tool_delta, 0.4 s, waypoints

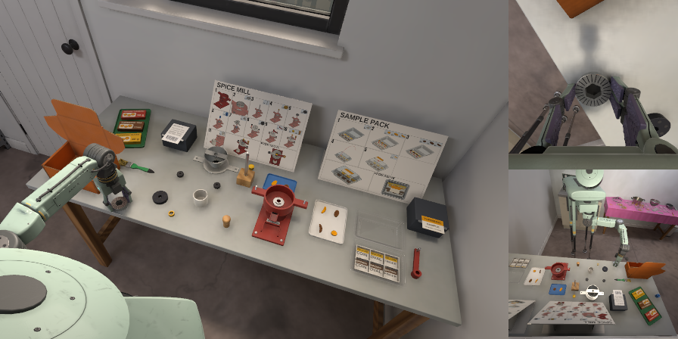R -436 985 688, 0 100 0, 66 0 75, 57. Base. Camera 1004, 5 74 67, 100 -7 0

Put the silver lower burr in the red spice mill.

R496502477500500500490
